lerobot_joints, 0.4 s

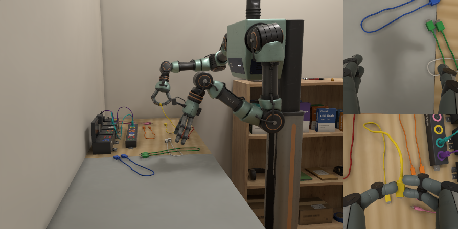R joints -5 71 95 91 -75 4, 449 -459 932, 18 35 -92, 98 -7 16, 7, tips 0 -13 129, 12 11 130, -12 11 130. L joints -9 -1 136 -1 -102 89, 416 235 914, 41 0 -91, 0 -100 0, 126, tips 0 75 145, 12 -74 147, -12 -74 147. Torso joints 737. Base. Camera 555 1551 1228, -8 -98 -17, -100 9 -1
{"right_j1.pos": -5.2, "right_j2.pos": 70.7, "right_j3.pos": 95.4, "right_j4.pos": 90.6, "right_j5.pos": -74.6, "right_j6.pos": 4.1, "right_grip.pos": 5, "right_thumb_x.pos": 0.0, "right_thumb_y.pos": -13.0, "right_thumb_z.pos": 128.7, "right_index_x.pos": 11.5, "right_index_y.pos": 10.6, "right_index_z.pos": 130.0, "right_middle_x.pos": -11.5, "right_middle_y.pos": 10.6, "right_middle_z.pos": 130.2, "left_j1.pos": -9.4, "left_j2.pos": -1.2, "left_j3.pos": 136.0, "left_j4.pos": -1.1, "left_j5.pos": -102.3, "left_j6.pos": 89.1, "left_grip.pos": 100, "left_thumb_x.pos": 0.0, "left_thumb_y.pos": 75.1, "left_thumb_z.pos": 145.4, "left_index_x.pos": 11.5, "left_index_y.pos": -74.1, "left_index_z.pos": 146.5, "left_middle_x.pos": -11.5, "left_middle_y.pos": -74.1, "left_middle_z.pos": 146.5, "t1.pos": 736.6, "forward.pos": 0.0, "left.pos": 0.0, "turn_left.pos": 0.0}

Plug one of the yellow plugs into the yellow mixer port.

{"right_j1.pos": 1.7, "right_j2.pos": 58.7, "right_j3.pos": 80.9, "right_j4.pos": 104.8, "right_j5.pos": -58.1, "right_j6.pos": -4.4, "right_grip.pos": 0, "right_thumb_x.pos": 0.0, "right_thumb_y.pos": 7.1, "right_thumb_z.pos": 113.7, "right_index_x.pos": 11.5, "right_index_y.pos": -6.5, "right_index_z.pos": 119.1, "right_middle_x.pos": -11.5, "right_middle_y.pos": -7.4, "right_middle_z.pos": 119.2, "left_j1.pos": -9.4, "left_j2.pos": -1.1, "left_j3.pos": 136.0, "left_j4.pos": -1.1, "left_j5.pos": -102.3, "left_j6.pos": 89.1, "left_grip.pos": 100, "left_thumb_x.pos": 0.0, "left_thumb_y.pos": 75.1, "left_thumb_z.pos": 145.4, "left_index_x.pos": 11.5, "left_index_y.pos": -74.1, "left_index_z.pos": 146.5, "left_middle_x.pos": -11.5, "left_middle_y.pos": -74.1, "left_middle_z.pos": 146.5, "t1.pos": 736.6, "forward.pos": 0.0, "left.pos": 0.0, "turn_left.pos": 0.0}
